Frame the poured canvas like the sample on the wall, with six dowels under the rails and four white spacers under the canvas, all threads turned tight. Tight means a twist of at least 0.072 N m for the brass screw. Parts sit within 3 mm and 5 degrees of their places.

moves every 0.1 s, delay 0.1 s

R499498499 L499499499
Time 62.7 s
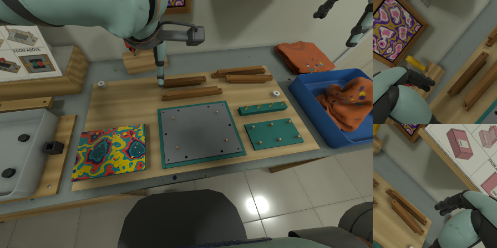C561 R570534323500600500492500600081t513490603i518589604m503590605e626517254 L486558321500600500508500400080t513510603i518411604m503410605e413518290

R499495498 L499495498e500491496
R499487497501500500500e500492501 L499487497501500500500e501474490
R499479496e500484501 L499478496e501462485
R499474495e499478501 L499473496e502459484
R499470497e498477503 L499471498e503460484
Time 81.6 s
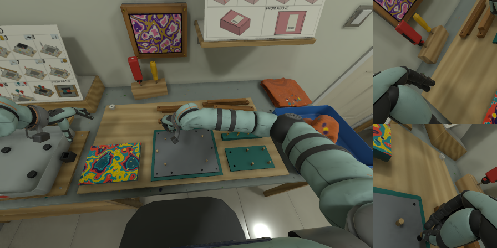C555 R482631334498600505423496564000t513534604i517546605m503547605e575584305 L408603318500600500473500404080t513510603i518411604m503410605e368529237

R501499499
R502499499
Rm500497499
Rt499503499
hold
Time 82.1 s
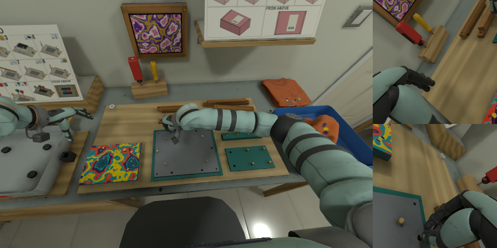C555 R483631334498600505423495564000t513534604i518546605m503547605e575584305 L408603318500600500473500404080t513510603i518411604m503410605e368529237

hold
R502500500499500501500
R503501500498500502500
R503501500
R502501500
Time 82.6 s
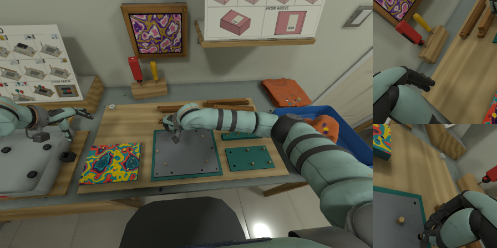C555 R483632335497600503423495564000t513534604i518546605m503547605e576585305 L408603318500600500473500404080t513510603i518411604m503410605e368529237

R501501500
R500501500
hold
R501500499
R501501499
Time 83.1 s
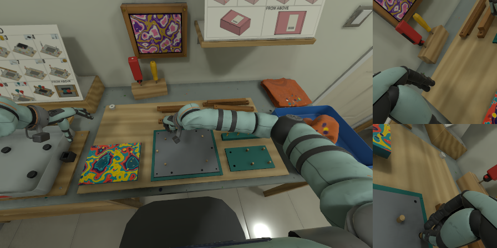C555 R483633335497600503423495564000t513534604i518546605m503547605e576585304 L408603318500600500473500404080t513510603i518411604m503410605e368529237

R501501499t498502499
hold
R501499499
hold
Rt499503499
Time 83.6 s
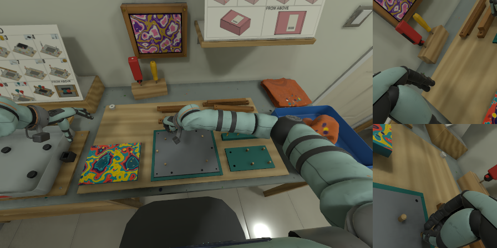C555 R483633335497600503423495564000t512533604i518546605m503547605e575586304 L408603318500600500473500404080t513510603i518411604m503410605e368529237

R501499499
R501501499t500501500m500499500
R501503499t500499500i500501500m500501500
Rt500498500i500502500m500501500
Rt500498500i500503500m500502500
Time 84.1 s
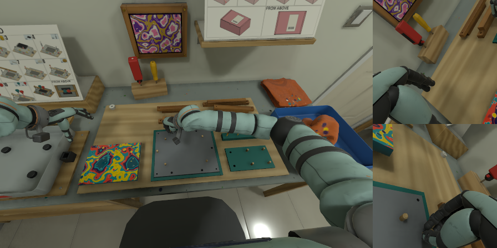C555 R483635335497600503423495564002t513532604i518546605m503548605e575586304 L408603318500600500473500404080t513510603i518411604m503410605e368529237

Rt500497500i500503500m500503500
Rt500495500i500505500m500506500
Rt500494501i500505501
R501497499i500504501
R501490499i500503500
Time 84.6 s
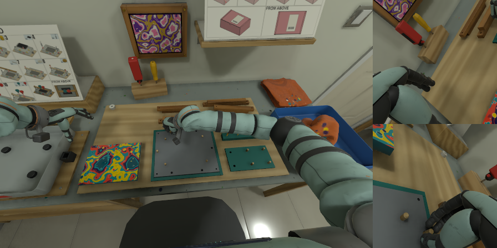C555 R483635335497600503423495564014t512527604i518552605m503553605e575586304 L408603318500600500473500404080t513510603i518411604m503410605e368529237

R504484499
R519486499t500499500i500501500
R535492499
R546497498
R550499497499500499500
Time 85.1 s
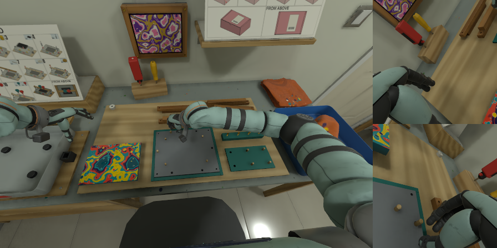C555 R493630335496600503423495564017t512525605i518554605m503554605e588582302 L408603318500600500473500404080t513510603i518411604m503410605e369529237

R551500494
R551500490
R550500487499500499500
R549500485
R549500483
